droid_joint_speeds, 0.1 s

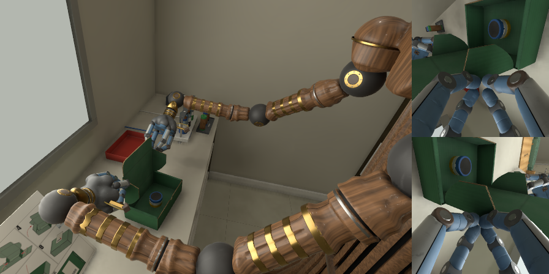R joints 38 44 -55 68 89 -82 -36, 785 -127 186, 2 82 -57, 69 40 61, 9, tips 0 -15 177, 10 -1 174, 0 13 176, -12 0 176. L joints 21 36 -20 67 68 -97 -39, 786 122 186, 2 -82 -58, -68 41 -60, 16, tips 0 18 179, 14 1 177, 0 -17 178, -17 0 179. Torso joints 531. Base. Camera 378 618 846, 19 -81 -56, -95 -30 12

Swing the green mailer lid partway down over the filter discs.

[0.29, -0.31, -0.06, 0.46, -0.20, 0.04, -0.07, 0.93, 0.000, -0.036, 0.026, 0.065, 0.000, 0.033, 0.000, 0.051, 0.029, -0.057, -0.001, 0.029, 0.12, -0.33, 0.00, 0.47, -0.06, 0.02, -0.10, 0.92, 0.000, 0.000, 0.000, 0.015, 0.000, 0.014, 0.000, 0.000, 0.000, 0.000, 0.000, 0.000, 0.000, 0.000, 0.000, 0.00]
